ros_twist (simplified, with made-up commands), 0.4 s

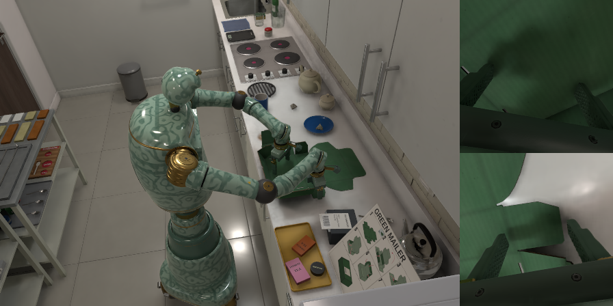R 604 -143 23, 10 9 -99, -1 -100 -9, 80. L 491 54 15, 1 -1 -100, -71 -70 0, 110. Base. Camera 161 -1229 1273, 5 75 -66, 99 -14 -8

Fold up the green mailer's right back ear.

right_twist: {linear: {x: -0.001, y: 0.028, z: -0.007}, angular: {x: 0.00, y: 0.00, z: 0.00}}
right_gripper: {position: 0.080}
left_twist: {linear: {x: 0.000, y: 0.000, z: 0.000}, angular: {x: 0.00, y: 0.00, z: 0.00}}
left_gripper: {position: 0.110}
cmd_vel: {linear: {x: 0.000, y: 0.000}, angular: {z: 0.000}}
